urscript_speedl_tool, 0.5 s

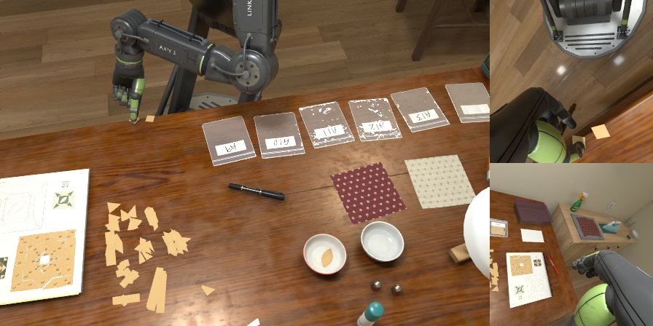R -337 331 583, 0 100 0, -55 0 -83, 96, tips 15 -12 123, 21 106 124, 4 106 125, -13 107 122, -28 104 102. L -273 849 703, -7 63 -77, 21 -75 -63, 11, tips 14 -28 124, 15 -64 125, 6 -44 73, -10 -40 66, -21 -39 59. Camera 846, 0 83 55, 100 0 0

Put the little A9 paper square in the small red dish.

speedl(in_tool([0.000, 0.000, 0.000, 0.00, 0.00, 0.00]), a=5) # right
rq_move(0) # right
set_thumb([0.000, 0.000, 0.000]) # right
set_index([0.000, 0.000, 0.000]) # right
set_middle([0.000, 0.000, 0.000]) # right
set_ring([0.000, 0.000, 0.000]) # right
set_little([0.000, 0.000, 0.000]) # right
speedl(in_tool([-0.002, 0.007, 0.000, 0.00, 0.00, 0.00]), a=5) # left
rq_move(255) # left
set_thumb([0.002, -0.019, -0.004]) # left
set_index([0.004, 0.018, -0.004]) # left
set_middle([0.000, 0.000, -0.005]) # left
set_ring([0.000, 0.001, -0.006]) # left
set_little([0.002, 0.001, -0.006]) # left
